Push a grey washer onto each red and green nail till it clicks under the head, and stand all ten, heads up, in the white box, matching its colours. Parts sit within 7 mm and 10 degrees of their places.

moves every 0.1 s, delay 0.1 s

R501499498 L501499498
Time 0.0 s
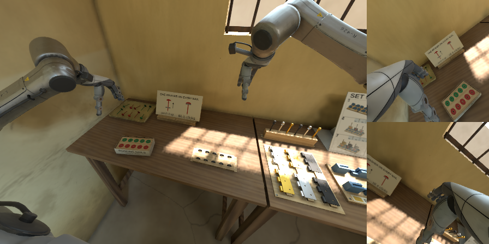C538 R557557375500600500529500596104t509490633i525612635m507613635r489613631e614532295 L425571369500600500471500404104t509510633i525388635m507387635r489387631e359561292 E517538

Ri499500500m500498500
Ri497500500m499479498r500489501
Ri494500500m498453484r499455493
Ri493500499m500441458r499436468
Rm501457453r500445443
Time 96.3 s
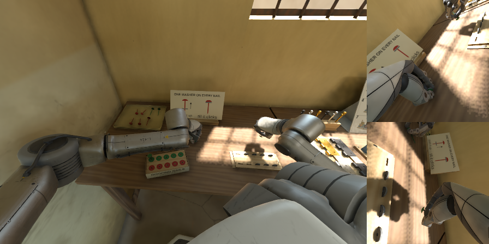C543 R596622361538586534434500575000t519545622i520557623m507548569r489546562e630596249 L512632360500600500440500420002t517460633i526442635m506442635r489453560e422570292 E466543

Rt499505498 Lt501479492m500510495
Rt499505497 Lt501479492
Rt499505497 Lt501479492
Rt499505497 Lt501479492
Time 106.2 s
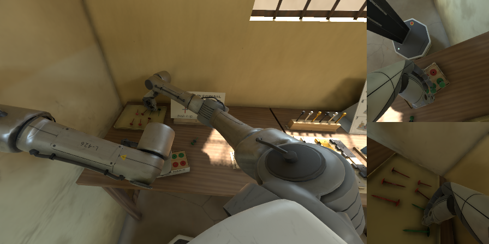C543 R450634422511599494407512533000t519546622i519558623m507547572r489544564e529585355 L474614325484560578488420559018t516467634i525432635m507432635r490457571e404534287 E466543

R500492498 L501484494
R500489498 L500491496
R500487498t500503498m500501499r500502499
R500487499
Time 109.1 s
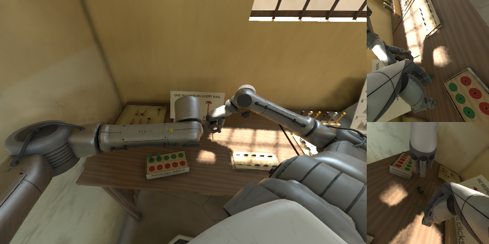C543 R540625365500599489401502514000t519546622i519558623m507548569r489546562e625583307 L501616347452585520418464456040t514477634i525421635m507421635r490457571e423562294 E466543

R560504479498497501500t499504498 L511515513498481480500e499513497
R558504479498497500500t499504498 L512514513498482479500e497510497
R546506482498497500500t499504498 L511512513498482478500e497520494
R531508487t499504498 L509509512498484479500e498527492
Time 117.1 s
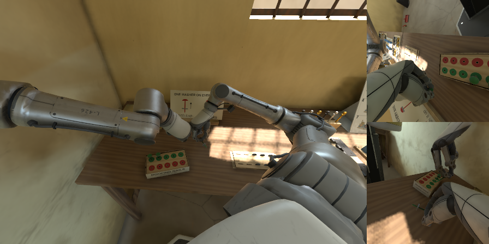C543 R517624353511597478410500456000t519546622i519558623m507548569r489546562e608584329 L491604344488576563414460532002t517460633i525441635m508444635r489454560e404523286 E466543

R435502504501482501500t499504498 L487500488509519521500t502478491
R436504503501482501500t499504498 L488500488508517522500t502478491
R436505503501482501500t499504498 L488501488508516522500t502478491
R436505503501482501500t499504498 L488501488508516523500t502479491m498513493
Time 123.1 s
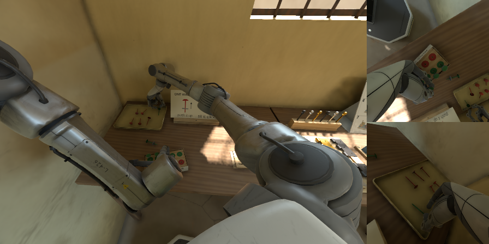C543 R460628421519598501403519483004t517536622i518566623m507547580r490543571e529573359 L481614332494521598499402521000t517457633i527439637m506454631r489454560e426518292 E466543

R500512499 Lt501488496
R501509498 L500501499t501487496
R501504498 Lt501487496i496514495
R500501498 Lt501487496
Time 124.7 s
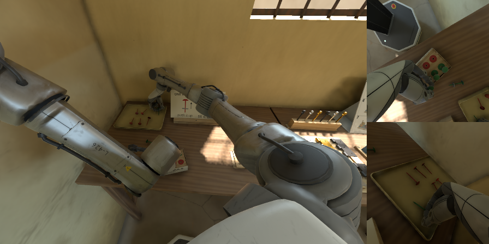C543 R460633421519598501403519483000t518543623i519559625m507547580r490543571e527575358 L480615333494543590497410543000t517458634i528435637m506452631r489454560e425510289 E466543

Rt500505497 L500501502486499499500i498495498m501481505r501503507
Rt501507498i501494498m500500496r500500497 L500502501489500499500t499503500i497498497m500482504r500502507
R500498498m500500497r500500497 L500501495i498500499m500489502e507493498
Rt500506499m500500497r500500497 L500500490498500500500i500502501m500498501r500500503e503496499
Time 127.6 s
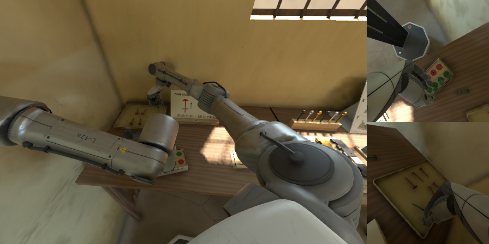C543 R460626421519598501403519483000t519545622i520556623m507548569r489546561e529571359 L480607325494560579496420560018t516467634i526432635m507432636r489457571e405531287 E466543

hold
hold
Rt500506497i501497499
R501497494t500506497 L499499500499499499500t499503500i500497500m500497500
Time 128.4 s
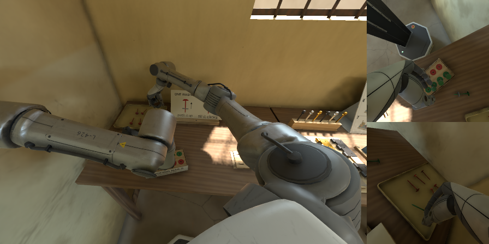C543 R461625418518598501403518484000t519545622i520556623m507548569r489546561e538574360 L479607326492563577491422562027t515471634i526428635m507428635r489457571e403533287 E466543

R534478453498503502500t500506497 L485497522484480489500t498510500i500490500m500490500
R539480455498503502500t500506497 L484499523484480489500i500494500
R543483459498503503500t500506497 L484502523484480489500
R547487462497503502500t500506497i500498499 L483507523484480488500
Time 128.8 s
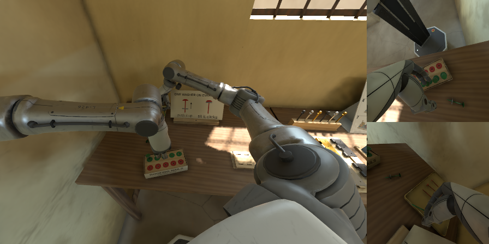C543 R475615398515599501402515488000t519545622i520556623m507548569r489546561e564576357 L472607336484581556460443571055t513485634i526413635m507413636r489457571e399536285 E466543

R551490465497503502500 L483511524484480489500
R553492468498503502500 L482516524484480489500
R555495471498503502500 L483521523485480489500
R556497473497502502500 L483523523485480490500
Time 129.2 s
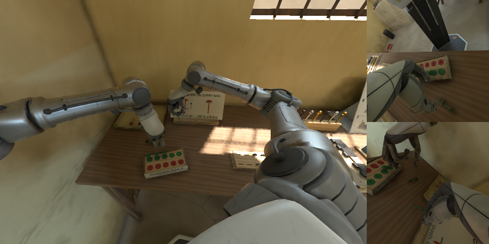C543 R493611385512599499401512492000t519545622i520556623m507548569r489546561e591572347 L466612344485593532434466567057t513486634i526413635m507413636r489457571e400546286 E466543

R557499474497502501500 L482524523485481490500
R556500477498503501500 L485521519488483491500
R551502480499503501500e539458464 L489515512492488494500
R547502482499502501500e529448467 L493508506495493497500
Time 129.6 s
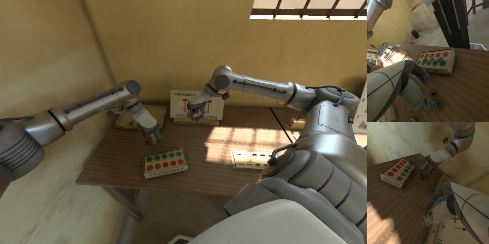C543 R519611373508600496400508496000t519545622i520556623m507548569r489546561e614558332 L459623354497600505412495548057t513486634i526413635m507413636r489457571e406557288 E466543

R543503484498501501500e522458470 L496503502e510503504
R540504485498501501500e522496469 L498500500500499500500e506499502
R541505486499502501500e525529465 Le504498501
R549509485499503501500
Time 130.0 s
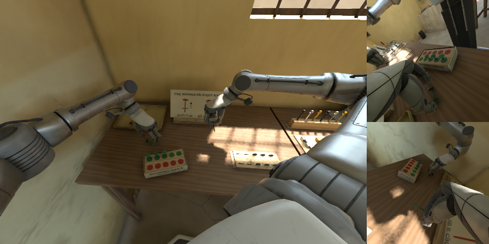C543 R535612367506600495400506498000t519545622i520556623m507548569r489546561e625544318 L457625356500600499409500543057t513486634i526413635m507413636r489457571e409559290 E466543

R556510483499503501500
R558513482499503501500
R557516482499503501500
R554518483498503501500
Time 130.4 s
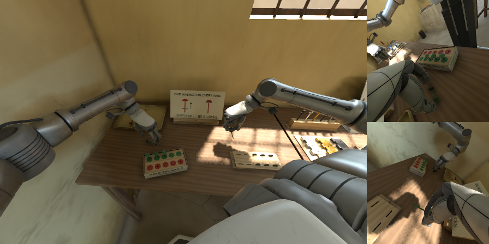C543 R559617360503600494400503502000t519545622i520556623m507548569r489546561e636559297 L457625356500600500409500542057t513486634i526413635m507413636r489457571e408559290 E466543

R550519484498502501500e508514465
R538519488499502501500e504510476
R524518492e501509487
R511514495e500506495
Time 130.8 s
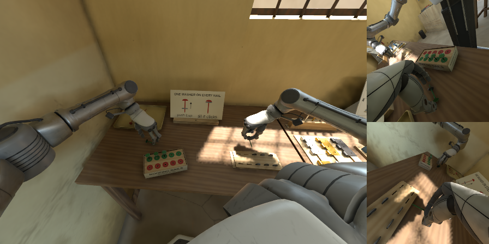C543 R579624354499600492400500506000t519545622i520556623m507548569r489546561e640566281 L457625356500600500409500542057t513486634i526413635m507413636r489457571e409559290 E466543

R503510497
R500505499
hold
hold
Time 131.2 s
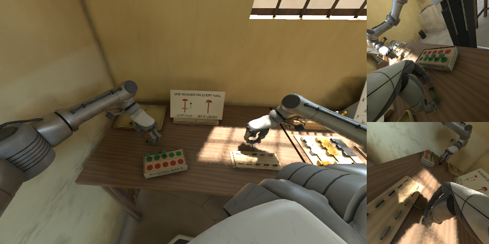C543 R582629353500600492400500506000t519545622i520556623m507548569r489546561e640568279 L457625356500600500409500542057t513486634i526413635m507413636r489457571e409559290 E466543

hold
R499501498 L500502499500497500500
R499502497 L499507500500494500500
R498502496 L499511500501493500500
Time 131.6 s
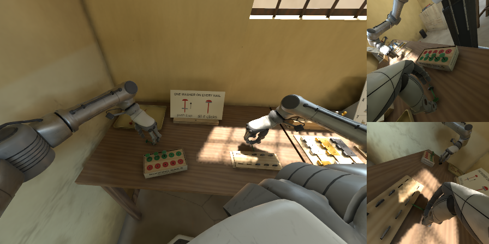C543 R582630353500600492400500506000t519545622i520556623m507548569r489546561e640568279 L457626356500600500409500541057t513486634i526413635m507413636r489457571e408560290 E466543

R499501495 L499512500501494499500
R499500493 L500510499
R499499493 L500506498500499500500
R500499493
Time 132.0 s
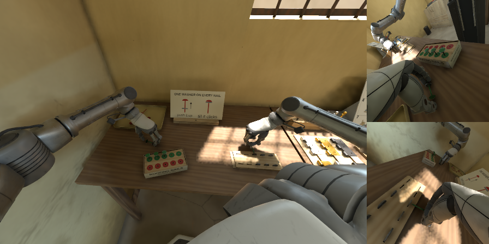C543 R581631351500600492400500506000t519545622i520556623m507548569r489546561e640568278 L457631357500600500406500534057t513486634i526413635m507413636r489457571e407563288 E466543

R500499493
L500499499
R499499496
hold
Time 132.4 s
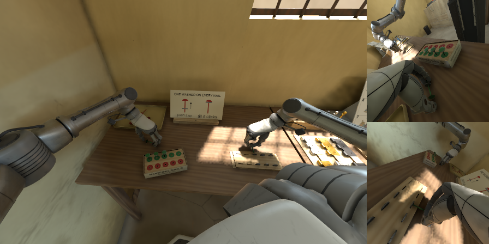C543 R581631349500600492400500507000t519545622i520556623m507548569r489546561e640569276 L457631357500600500406500533057t513486634i526413635m507413636r489457571e407563289 E466543

hold
hold
L500499498500499500500t501497500i500501500m500502500
L501499498500498500500t501493500i500505500m500505500
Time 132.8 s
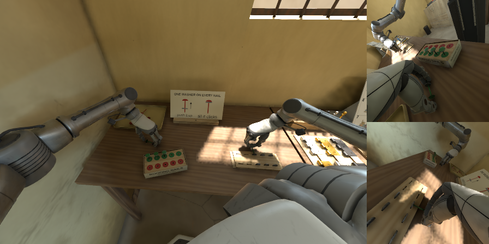C543 R581631349500600492400500507000t519545622i520556623m507548569r489546561e640569275 L457631357500600500406500533057t513486634i526413635m507413636r489457571e407563289 E466543

Lm500505500
Lt501495500i500505500m500505500
Lt501496500i500505500m500505500
Lt501496500i500505500m500505500
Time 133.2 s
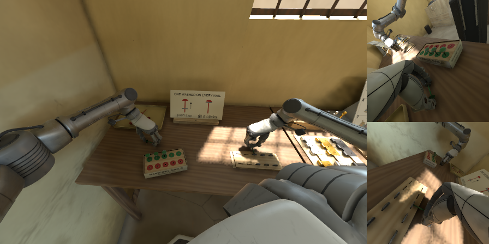C543 R581631349500600492400500506000t519545622i520556623m507548569r489546561e640569275 L457632357500600500405500532044t514479634i526418635m507418636r489457571e407563288 E466543

Li500505500m500506500
R500499497500501500500 Lt501496500i500505500m500506500
R500499495 Lt501496500i500505500m500506500
R500499493500501501500 Lt501496500i500505500m500506500
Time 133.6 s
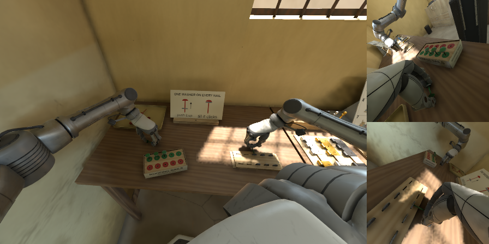C543 R581631349500600492400500507000t519545622i520556623m507548569r489546561e640569275 L457632357500600500405500532033t514475634i526425636m507425636r489457571e407563288 E466543

R500499491499502501500 Lt501496500i500505500m500506500
R500500491 Lt501496500i500505500m500506500
R500499492500502500500 Lt501496500i500506500m500506500
Lt501496500i500506500m500506500
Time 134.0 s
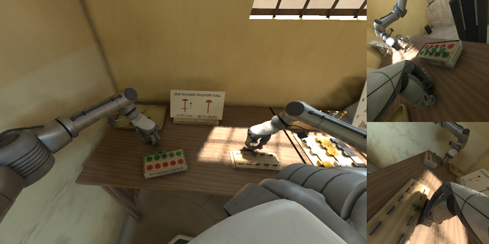C543 R581631346499600491400500509000t519545622i520556623m507548569r489546561e640569272 L457632357500600500405500532022t515470634i526431636m507433636r489457571e407563288 E466543

R500498497 Lt501496500i500506500m500506500
R500496499 Lt501495500i500506500m500506500
R499493499 Lt501495500i500506500m500506500
R499490499498500500500 Lt501495500i500506500m500506500
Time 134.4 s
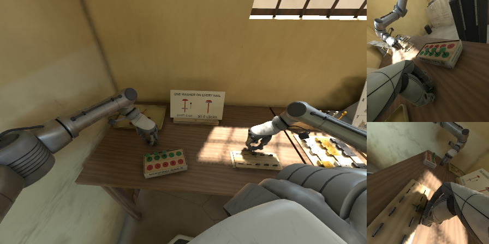C543 R581631345499600491401500511000t519545622i520556623m507548569r489546561e641569271 L457632357500600500405500532012t516466634i526437636m507439636r489457571e407563288 E466543

R500489499497499500500 Lt501495500i500506499
R500488500496498500500 Lt500495498i499503498m500503498
R500488500495497501500 Lt501486495i498506497m499506496r500499498
R500490500496493500500 Lt502478491i497508496m499510493r500500497
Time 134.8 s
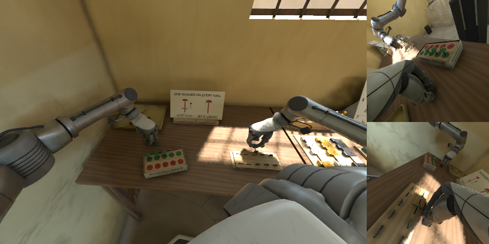C543 R581626345499599487400500509000t519545622i520556623m507548569r489546561e641567273 L457631357500600500405500532005t516464635i526442636m507443636r489457571e407563288 E466543

R499493499498488500500 Lt502477491i498510496r500500497
R499495498499484500500e497492522 Lt502478492i498511496m499510495r500500497
R499496498499482500500 Lt502480493r500500497
R499497499500481500500 Lt501480493r500500497
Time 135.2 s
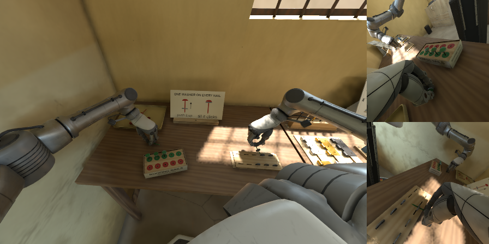C543 R581624345501599483401500490000t519545622i520556623m507548569r489546561e640564279 L457632357500600500405500532002t517461633i526442635m506443635r489456567e407563288 E466543

R499497499500481500500 Lt501480493r500500497
R500497499500481500500 Lt501480492r500499497
R500496499500483500500 Lt501480492r500499497
R499497498500488500500 Lt501480492
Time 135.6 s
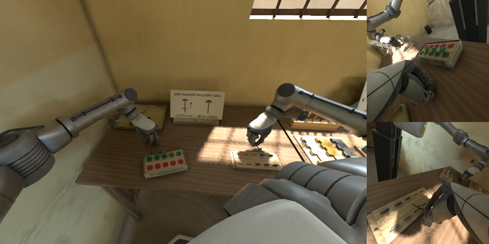C543 R581623345506599484407499463000t519545622i520557623m507548569r489546561e639562288 L457632357500600500405500532001t517460634i526442635m506444635r489456563e407563288 E466543

R499498498500493499500 Lt500487495i497507497m500507496r500499498
Lt500487496i497508497
R500498499500499500500 Lt500487496r500499499
Lt500486495r500499499
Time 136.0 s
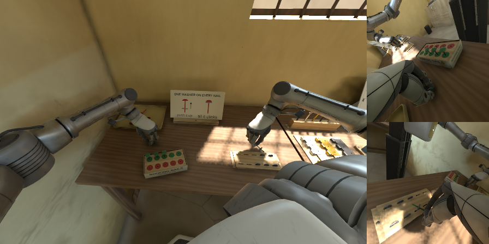C543 R581622345508599485411500454000t519545622i520557623m507548569r489546561e638561291 L457632357500600500405500532002t517461634i525442635m506444635r489455561e407563288 E466543

Lt500485495
Lt500485495
Lt500485495
R495499499500499500500 L500495498t500484494m500508496
R486499499500498500500e496494513 L500489498t500483494i498509496
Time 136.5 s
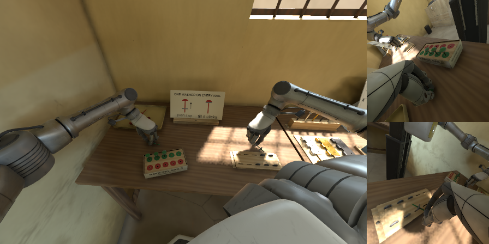C543 R581622345507599485411500454000t519545622i520557623m507548569r489546561e638561292 L457632357500600500405500532002t517461634i525442635m506444635r489454560e407563288 E466543

R470499501500496500500 L501484497502502501500t500483494
R453499503500494500500 L504480495505504504500t499483494e494483500
R443498504501493500500 L509477491509507508500t499482493e491474500
R440498504501492500500 L515474486514511512500t499482493e488470497
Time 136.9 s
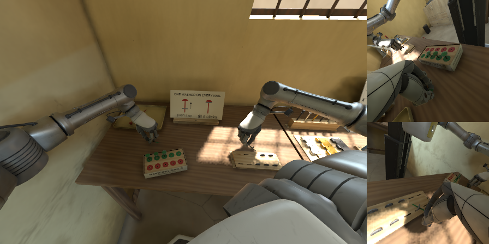C543 R569623346509598485414500449000t519545622i520557623m507548569r489546561e634558301 L458626356497600503406496534002t517461634i525442635m506444635r489454560e404559288 E466543

R439498505501492501500e472509547 L519472482517514515500t499481493i498510496m500509496e491467497
R438498505501492502500e467526545 L519470481518515516500t499481493e496463500
R438499505500492502500e462538543 L519472482518515516500t499481493m499509495
R437499505501492501500 L519475482518515516500t499481493
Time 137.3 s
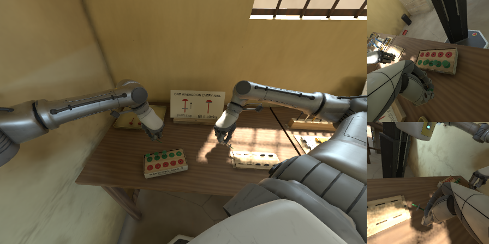C543 R547622348511598486420501440000t519545622i520557623m507548569r489546561e623561320 L463616352482595524415472545002t517461634i525442635m507443635r489454560e400544287 E466543

R436501505501492501500 L518480482517515516500t499480492m498510494
R436501504501492501500 L517484482517516516500t499480492
R437502504500491501500 L517489482518516516500t499480492
R437503504500491501500 L517494482518515516500t499480492
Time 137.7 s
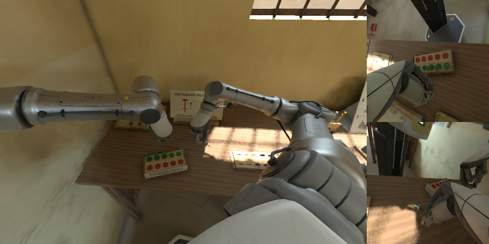C543 R518623351512598488429500430000t519545622i520557623m507548569r489546561e603577337 L471605345469576557440438551001t517460634i526442635m505444635r489454560e403531287 E466543

R437504505501492501500 L517498482518515516500t499481492
R438505505501492501500 L517501482518515516500t498481492
R438506504501492501500 L517502482518515515500t498481493i497511496
R438507504501492501500 L515503484517515515500t498481493
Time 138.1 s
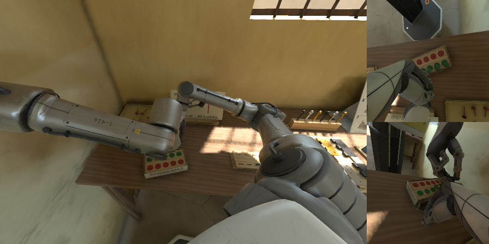C543 R492625354514598489439499421000t519545622i520557623m507548569r489546561e576587349 L479603339469550581469414541001t517460633i526442635m505444635r489454560e412525290 E466543

R438506504501492501500 L512502486515512513500t498481493
R439505504501492501500 L509501490511509510500t498480492
R449506504501493501500 L505500494507505506500t498480492
R463508502501495501500 L502500496t497480492m501509496
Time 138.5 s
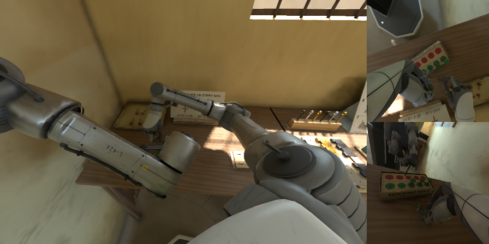C543 R466628356515598490449499414000t519545622i520557623m507548569r489546561e548590354 L485603335478526594492403524001t517461633i525442635m505444635r489454560e422524293 E466543

R479510501 Lt497480492i498511495
R492509499 Lt497480493
R499507499501500501500 Lt497480492m499509495
Lt497480492
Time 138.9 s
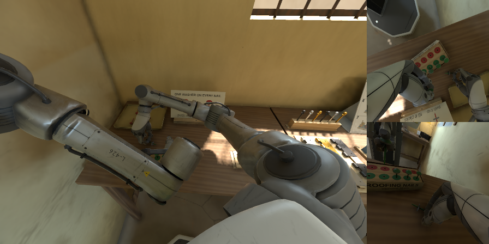C543 R455632357515598491453499412000t519545622i520557623m507548569r489546561e536591353 L486603334479523595495403522002t517461633i525442635m508444635r489454560e424524293 E466543

Lt497480492i498510496
Lt497480492
Lt497480492
Lt497480492
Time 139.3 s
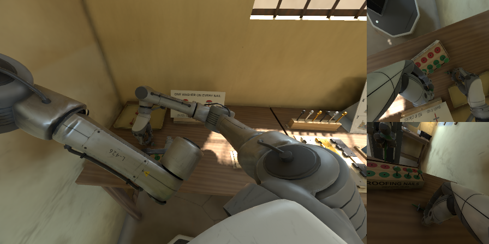C543 R455633357514599492453500412000t519545622i520557623m507548569r489546561e536591353 L485603334479523595495403522002t517461633i526442635m507444635r489454560e424524293 E466543

Lt497480492
R501499499 Lt497480492
Lt497480492
Lt497480492
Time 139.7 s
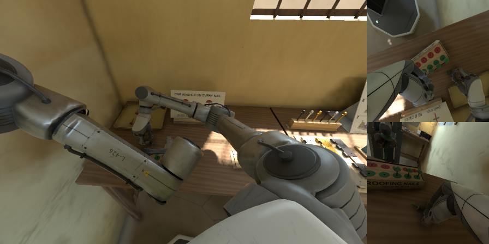C543 R455633357514599492453500412000t519545622i520557623m507548569r489546561e537591353 L485603334479523595495403522002t517461633i526442635m507443635r489454560e424524293 E466543

Lt497480492
Lt497480492
Rt500505498i500498500 Lt497480492
Rt500502499i500499500 L501500499501500500500t497480492
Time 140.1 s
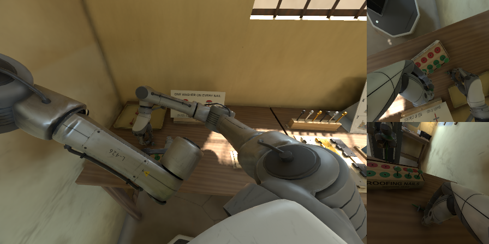C543 R456633357514599492453500412000t519545622i520557623m507548569r489546561e537591353 L485603334479523595495403522002t517461633i526442635m507443635r489454560e424524293 E466543

Rt500499500i500501500 L501502499t496480492
R500499499 L502510499501500501500t496480492
R500498499t500499500i500502500 L502518498t496480492
R500493499t500498500 L501520498501500500500t496480492
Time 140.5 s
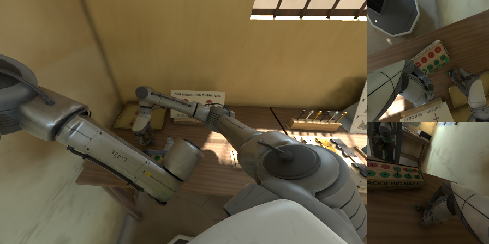C543 R456633357514599492453500412000t519544622i520557623m507548569r489546561e537591353 L486605335478522595495402521002t517461633i526442635m507443635r489454560e425526294 E466543

R500488500t500497500i500503500 L500516499t496480492
R499486504501505500500t499493500i499507500m500499504r500499504 L499511498t496480493
R498486511501510500500t499493500i499507500m500499507r501498506 L500506498t496480493
R497488521502518501500m500499508r501498507 L500503498t496480492
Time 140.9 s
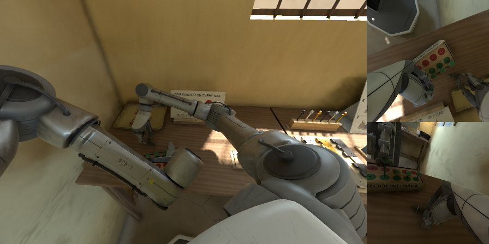C543 R455630358514599492450500413000t518541622i520561623m507548570r489546562e537590354 L486612334478521595495402520002t517461633i526442635m507443635r489454560e427532295 E466543

R495491529503524502500m500500506r500499505 Lt496480492i497509496
R495494532504527502500m500499503r500499504 L500500499t496480492
R495495533504528502500t500499500m500500502 Lt496480492
R495496533504528502500m500500502 Lt496481492i498510496
